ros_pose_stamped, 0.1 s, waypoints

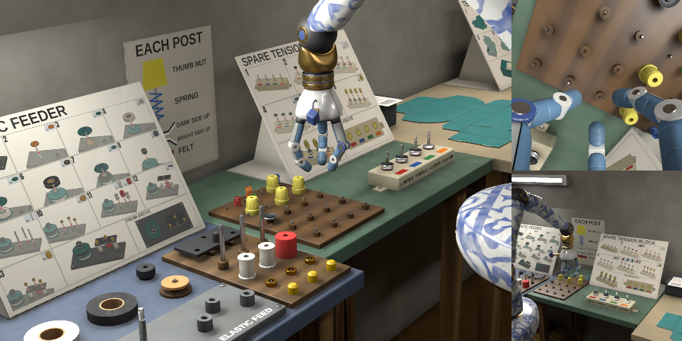R 528 -87 93, -1 0 -100, 97 -25 -1, 36, tips 0 -26 146, 23 13 147, -22 13 147. Base. Camera -34 1266 582, 44 -84 -32, -89 -45 -4
pose: {position: {x: 0.5279, y: -0.0874, z: 0.0927}, orientation: {x: -0.791, y: -0.612, z: 0.005, w: 0.001}}
gripper: {position: 0.0362}
thumb: {thumb_x: 0.0000, thumb_y: -0.0259, thumb_z: 0.1463}
index: {index_x: 0.0230, index_y: 0.0132, index_z: 0.1465}
middle: {middle_x: -0.0224, middle_y: 0.0130, middle_z: 0.1468}
base: {forward: 0.0000, left: 0.0000, turn_left: 0.000}

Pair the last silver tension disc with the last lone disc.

pose: {position: {x: 0.5614, y: -0.0017, z: 0.0859}, orientation: {x: -0.790, y: -0.613, z: 0.001, w: 0.004}}
gripper: {position: 0.0368}
thumb: {thumb_x: 0.0000, thumb_y: -0.0263, thumb_z: 0.1472}
index: {index_x: 0.0228, index_y: 0.0130, index_z: 0.1465}
middle: {middle_x: -0.0225, middle_y: 0.0131, middle_z: 0.1468}
base: {forward: -0.0002, left: -0.0001, turn_left: 0.000}
